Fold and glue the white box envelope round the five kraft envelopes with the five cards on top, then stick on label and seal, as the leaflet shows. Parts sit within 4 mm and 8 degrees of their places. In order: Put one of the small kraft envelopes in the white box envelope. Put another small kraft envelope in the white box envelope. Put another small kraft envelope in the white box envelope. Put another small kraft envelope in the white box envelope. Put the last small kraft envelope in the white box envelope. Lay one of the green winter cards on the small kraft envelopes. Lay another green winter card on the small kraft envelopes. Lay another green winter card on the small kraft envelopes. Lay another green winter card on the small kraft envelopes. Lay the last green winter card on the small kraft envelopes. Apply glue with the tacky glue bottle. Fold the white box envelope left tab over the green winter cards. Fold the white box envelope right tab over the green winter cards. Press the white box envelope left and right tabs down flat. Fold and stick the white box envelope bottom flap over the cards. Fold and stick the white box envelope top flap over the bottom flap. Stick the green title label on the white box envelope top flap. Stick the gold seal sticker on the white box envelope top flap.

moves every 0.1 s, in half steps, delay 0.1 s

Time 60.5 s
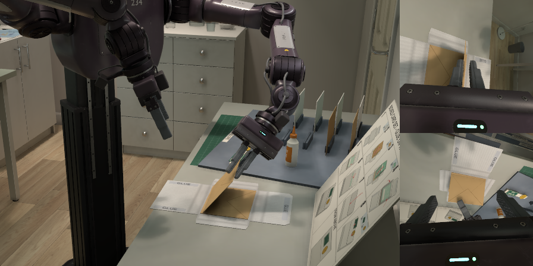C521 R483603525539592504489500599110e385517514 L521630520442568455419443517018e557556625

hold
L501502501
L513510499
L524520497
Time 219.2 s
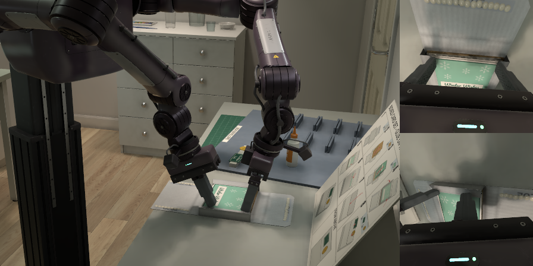C521 R510646514542590490412544521000e451532473 L532647523476597506476500403110e538542583

hold
hold
R494488497
R487476495
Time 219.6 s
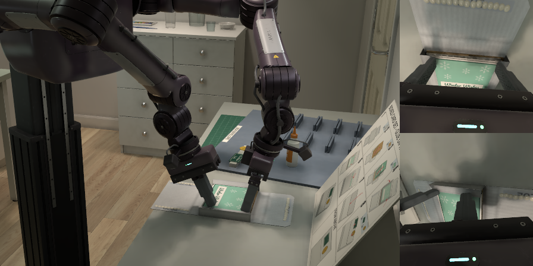C521 R510645514542590490412543521000e451532473 L532647523476597505476500403110e538542583

R475472493497494500500
R463476496493486504500
R456490505486468508500
R453504517480450511500e511472520
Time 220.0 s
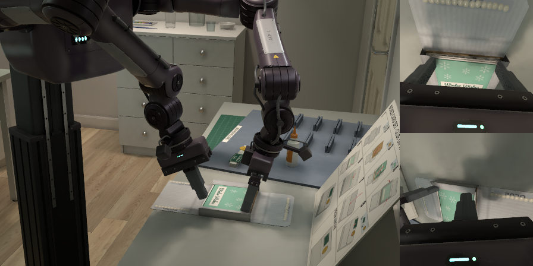C521 R504640513542590490410543512000e449527471 L532647523476597505476500403110e538542583

R447512522476438512500e512484519
R444512525473432515500e509496513
R442512526474432513500e512494519
R441512525474432513500e511500515
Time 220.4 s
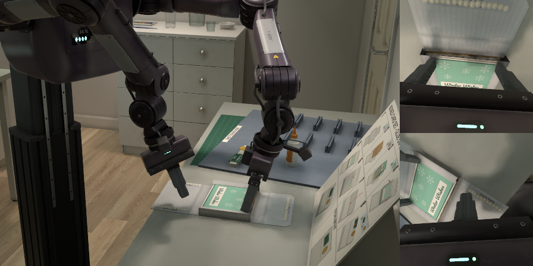C521 R493643518537592491413531462000e451523474 L532647523476597505476499403110e538542583

R442512526474432513500e508506509
R442512526477430513500e508512509
R445512523480432513500e507512507
R450512522481438512500e507514507
